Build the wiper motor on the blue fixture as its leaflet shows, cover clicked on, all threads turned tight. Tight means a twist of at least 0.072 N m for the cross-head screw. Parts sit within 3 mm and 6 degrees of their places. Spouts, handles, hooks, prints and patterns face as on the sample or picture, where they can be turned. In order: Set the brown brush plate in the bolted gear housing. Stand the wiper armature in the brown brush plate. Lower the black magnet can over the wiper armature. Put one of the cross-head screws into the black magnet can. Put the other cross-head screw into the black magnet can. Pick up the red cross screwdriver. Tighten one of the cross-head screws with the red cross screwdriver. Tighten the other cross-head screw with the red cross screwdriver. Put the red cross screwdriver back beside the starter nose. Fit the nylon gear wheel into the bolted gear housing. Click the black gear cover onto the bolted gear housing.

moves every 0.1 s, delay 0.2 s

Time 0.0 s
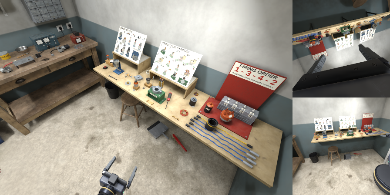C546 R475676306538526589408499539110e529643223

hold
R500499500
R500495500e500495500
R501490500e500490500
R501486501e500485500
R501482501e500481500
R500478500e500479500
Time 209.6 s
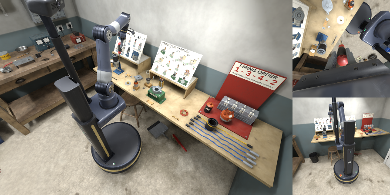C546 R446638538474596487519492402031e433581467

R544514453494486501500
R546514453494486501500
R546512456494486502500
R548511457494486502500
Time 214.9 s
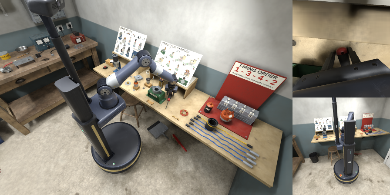C546 R560733485504598518595502468046e498617457

hold
hold
R499493498
R499485497
R499474495500500499500
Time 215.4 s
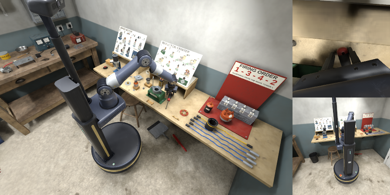C546 R559733485504598518595502468046e498617457

R501464495
R509454496501501497500
R516446498502501495503
R515442503501501494500
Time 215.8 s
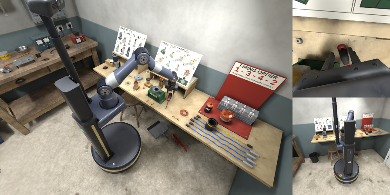C546 R560720483505598519595501468046e492609455

R509441510501500494503
R498446520501500494500
R488453529500499494500
R476463538500498495500
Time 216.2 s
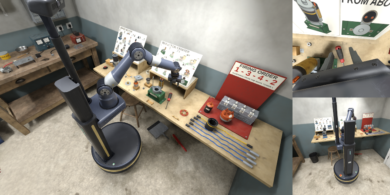C546 R566695486514597521594493467051e483599454

R467473543500498496504
R460481544500497496500
R456486543500496496500
R453491540500496497500
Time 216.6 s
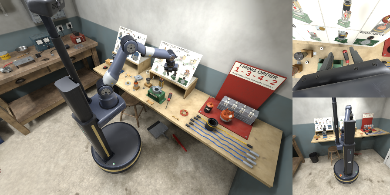C546 R554680503521596521594486470055e469591459

R451494538501496498503
R448496537501495498500
R447498535501494499500
R447500534502494500500
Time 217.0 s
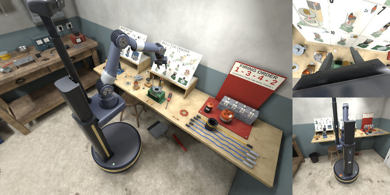C546 R533677521524594522595481475058e456585463

R447501532502494500503
R446501533502493501500
R447502534502493502500
R450502537501493504500
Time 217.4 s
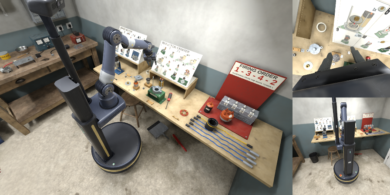C546 R509677535523594526597480484061e446582464

R451501540500493505504
R452500542500494505500
R453499542500495505500
R452497541499496505500
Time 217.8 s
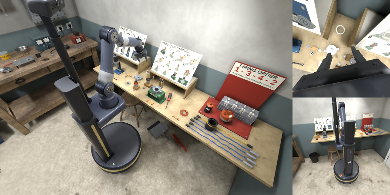C546 R487678552516595528599485494065e441583471

R451496539499497504503
R449496537499498503500
R449497535499498503500
R448499534499498503500
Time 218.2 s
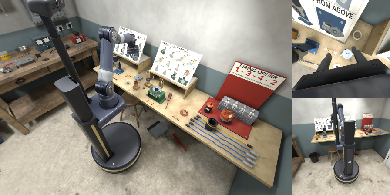C546 R465677570509596527600491499068e437587481

R446502533500498502500
R446507532501497502500
R447511531502496502503
R448516530502496502500
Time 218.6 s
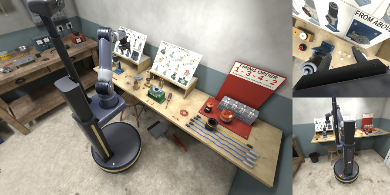C546 R442677585505597526600494502068e429593492

R448521529502496502500
R450525526503495503500
R450527524503494503500
R451531523503495503500
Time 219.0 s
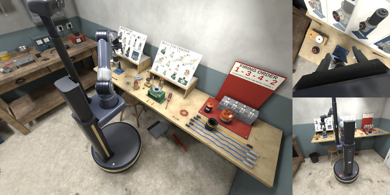C546 R418686598501596528600496508071e421602503

R454534521503495503500
R465534517502496502500
R477531512502497501500
R489522508
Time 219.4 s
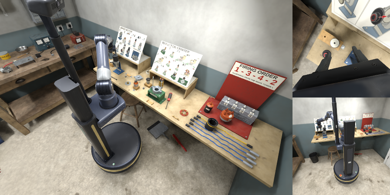C546 R397700608495595531599500516071e413615513

R496514504
R500506502500500501500
hold
hold
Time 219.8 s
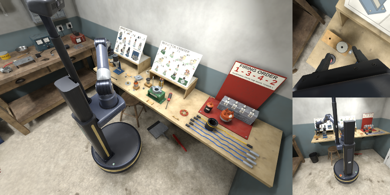C546 R393709611494595532598500517071e411620516

hold
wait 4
R501499498
hold
R501499498
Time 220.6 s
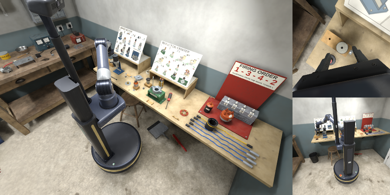C546 R393709612494595532598501517071e411621517

hold
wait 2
R500501500
R500503501
R501509503
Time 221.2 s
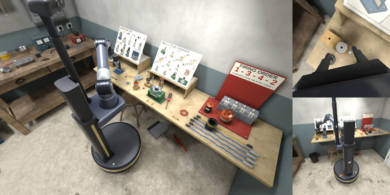C546 R393709611494595532598501517071e412621517

R501514504501500500494
R500517505
R499515505501500500497
R499512504
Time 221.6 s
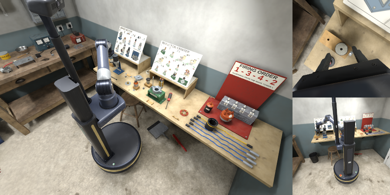C546 R393715613494595532598501517065e411625519

R500507502
R500503500
hold
hold
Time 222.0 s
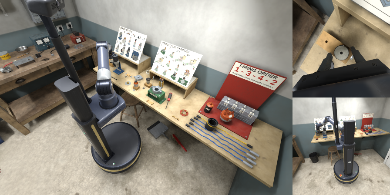C546 R393720615494594532598501517062e411629521

R500499499500500500460
R500499499500500500460
R500499499500500500460
R500498499500500500460
R500498499500500500490
